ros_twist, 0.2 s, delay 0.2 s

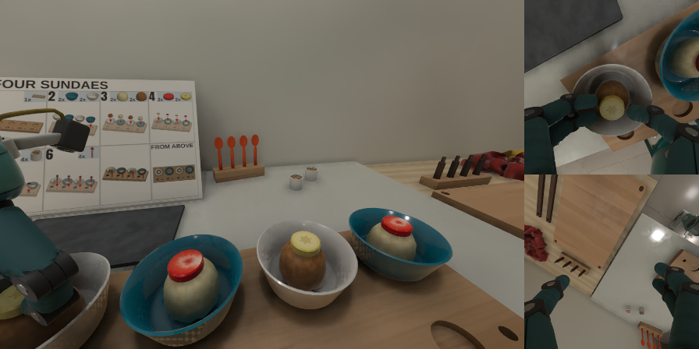R 271 -503 346, 20 -17 -97, -47 85 -25, 112, tips 0 -65 145, 12 64 147, -12 63 147. L 338 138 76, -1 -1 -100, -50 -86 2, 33, tips 0 26 129, 12 -24 131, -12 -24 131. Base. Head -13 22. Camera 199 -21 222, 90 -21 -37, -23 -97 0

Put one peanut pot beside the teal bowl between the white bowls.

right_twist: {linear: {x: 0.000, y: 0.000, z: 0.000}, angular: {x: 0.00, y: 0.00, z: 0.00}}
right_gripper: {position: 0.113}
right_thumb: {thumb_x: 0.000, thumb_y: 0.000, thumb_z: 0.000}
right_index: {index_x: 0.000, index_y: 0.000, index_z: 0.000}
right_middle: {middle_x: 0.000, middle_y: 0.000, middle_z: 0.000}
left_twist: {linear: {x: 0.000, y: 0.000, z: 0.061}, angular: {x: 0.00, y: 0.00, z: 0.00}}
left_gripper: {position: 0.033}
left_thumb: {thumb_x: 0.000, thumb_y: 0.000, thumb_z: 0.000}
left_index: {index_x: 0.000, index_y: 0.000, index_z: 0.000}
left_middle: {middle_x: 0.000, middle_y: 0.000, middle_z: 0.000}
cmd_vel: {linear: {x: 0.000, y: 0.000}, angular: {z: 0.00}}
head: {pan: 0.00, tilt: 0.00}
